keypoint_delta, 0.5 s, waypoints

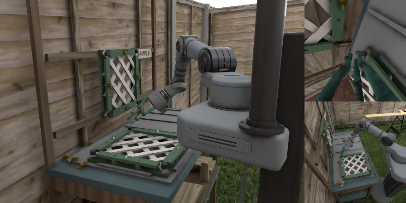R -113 381 1253, -81 57 -13, 32 62 72, 19. Base. Camera 476, 0 22 98, 100 1 0

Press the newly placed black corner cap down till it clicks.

R495494488506518539514512510
